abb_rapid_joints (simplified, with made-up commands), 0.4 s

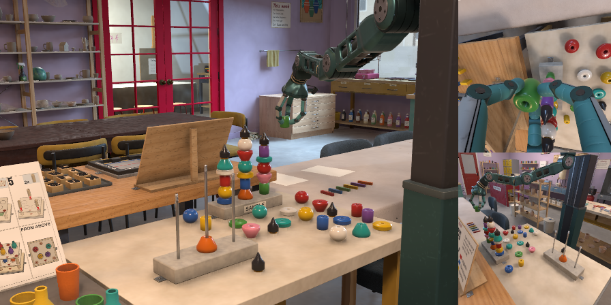R joints 13 62 36 1 -50 -165, 756 -127 292, 19 14 -97, -90 42 -12, 27, tips 0 -26 152, 12 7 148, -23 13 152. Torso joints 781. Base. Camera -886 930 549, 88 -44 -19, -45 -89 -1
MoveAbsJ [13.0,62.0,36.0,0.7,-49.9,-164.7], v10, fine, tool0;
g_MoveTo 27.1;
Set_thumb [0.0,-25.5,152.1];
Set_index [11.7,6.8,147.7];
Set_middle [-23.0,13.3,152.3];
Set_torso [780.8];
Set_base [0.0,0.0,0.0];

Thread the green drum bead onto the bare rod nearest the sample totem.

MoveAbsJ [13.0,62.2,34.0,0.8,-48.1,-164.7], v40, fine, tool0;
g_MoveTo 12.3;
Set_thumb [0.0,-11.6,146.2];
Set_index [8.9,3.9,146.3];
Set_middle [-8.0,-0.7,144.3];
Set_torso [803.6];
